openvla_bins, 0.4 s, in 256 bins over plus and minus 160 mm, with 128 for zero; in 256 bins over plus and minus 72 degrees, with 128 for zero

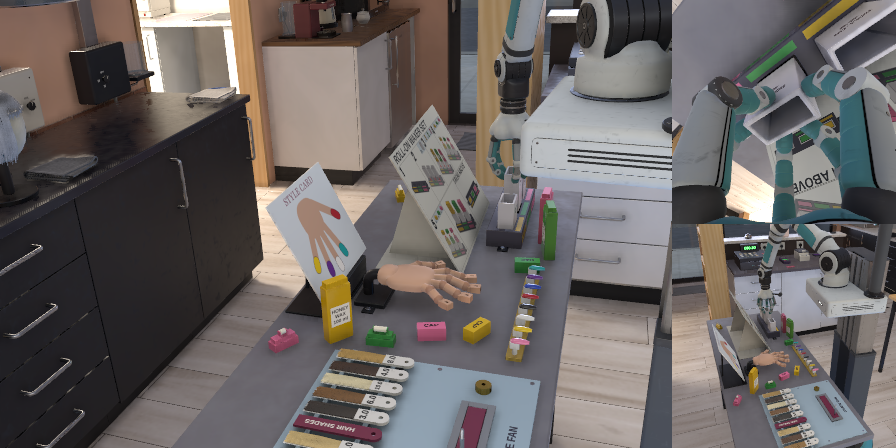R 421 -124 1699, 8 92 38, -93 -7 35, 33, tips 0 -27 147, 37 -13 146, 13 19 146, -14 20 146, -37 -12 146. Base. Camera 725, -6 -91 -40

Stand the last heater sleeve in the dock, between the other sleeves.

129 146 135 128 128 128 30 128 128 128 128 128 128 129 128 128 128 128 128 128 128 128 128 128 128
